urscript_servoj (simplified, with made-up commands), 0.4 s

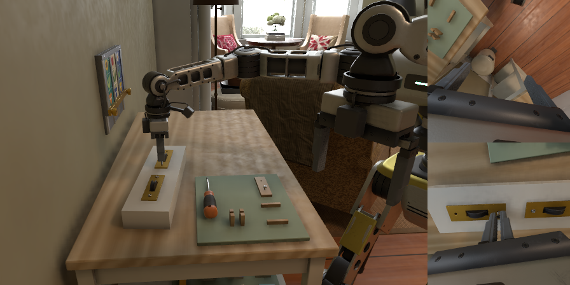R joints 89 61 -97 58 -85 82 -158, 496 -510 84, 1 2 -100, 44 90 2, 8. L joints 104 19 -85 83 -78 101 -114, 463 51 249, 0 0 -100, 0 100 0, 110. Torso joints 336. Base. Camera 878 272 483, -54 -75 -39, -81 59 0
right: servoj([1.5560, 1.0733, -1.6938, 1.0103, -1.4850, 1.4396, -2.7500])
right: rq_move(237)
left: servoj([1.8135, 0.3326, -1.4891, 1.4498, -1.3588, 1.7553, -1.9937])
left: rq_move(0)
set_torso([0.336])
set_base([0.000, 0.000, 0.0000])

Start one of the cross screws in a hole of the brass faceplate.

right: servoj([1.5310, 1.0674, -1.6945, 0.9998, -1.4812, 1.4150, -2.7556])
right: rq_move(254)
left: servoj([1.8134, 0.3316, -1.4894, 1.4484, -1.3591, 1.7554, -1.9944])
set_base([0.000, 0.000, -0.0002])
